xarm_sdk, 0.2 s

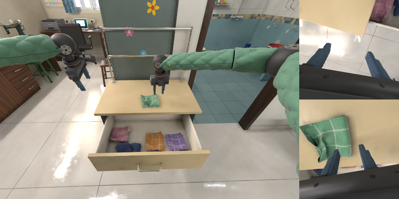R 809 -57 880, 0 0 -100, 16 -99 0, 44. L 709 348 1017, 24 0 -97, -97 -3 -24, 81. Base. Head 0 39. Camera 149 3 1361, 77 0 -64, 0 -100 0
right.set_servo_cartesian([808.5, -57.3, 880.3, -179.8, -0.1, 9.0])
right.set_gripper_position(342)
left.set_servo_cartesian([709.1, 348.1, 1017.2, -166.2, -0.3, -88.6])
left.set_gripper_position(626)
base.move(0.0, 0.0, 0.0)
head.move(0.1, 39.0)

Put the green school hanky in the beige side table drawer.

right.set_servo_cartesian([803.4, -49.8, 866.4, -179.3, -0.1, 7.4])
right.set_gripper_position(319)
left.set_servo_cartesian([709.3, 348.5, 1016.9, -166.2, -0.2, -88.5])
base.move(-0.1, 0.1, 0.0)
